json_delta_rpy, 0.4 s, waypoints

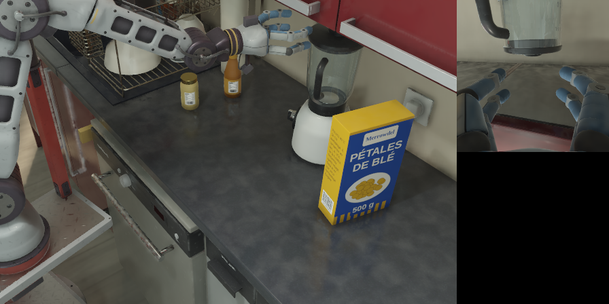R 593 669 1314, 42 91 -1, -91 42 0, 78, tips 18 -47 147, 18 47 147, -18 46 147, -18 -46 147. Base. Camera 1215 -286 1877, -50 58 -64, 75 66 0

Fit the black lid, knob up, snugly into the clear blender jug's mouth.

{"arm": {"position": {"x": -27.1, "y": -59.2, "z": 0.3}, "rotation": {"roll": -0.1, "pitch": 0.0, "yaw": 0.0}, "thumb": {"thumb_x": -0.1, "thumb_y": -0.3, "thumb_z": 0.0}, "index": {"index_x": 0.0, "index_y": -0.7, "index_z": 0.0}, "middle": {"middle_x": 0.0, "middle_y": 0.6, "middle_z": 0.0}, "ring": {"ring_x": 0.0, "ring_y": -0.6, "ring_z": 0.0}}, "base": {"forward": 0.2, "left": -0.1, "turn_left": 0.0}}
